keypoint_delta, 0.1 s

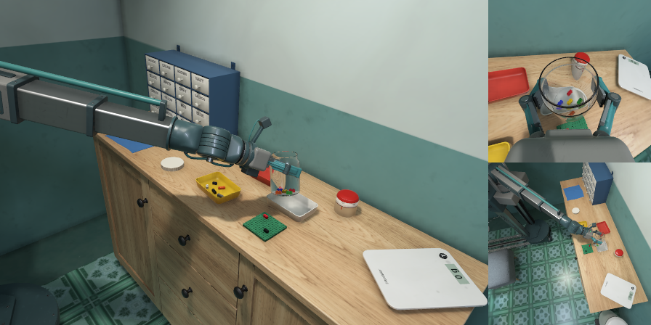R 140 473 819, 86 43 28, 41 -25 -87, 78. Camera 613, 2 49 87, 100 -4 0

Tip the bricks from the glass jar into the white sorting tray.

R520503493517519449501476485
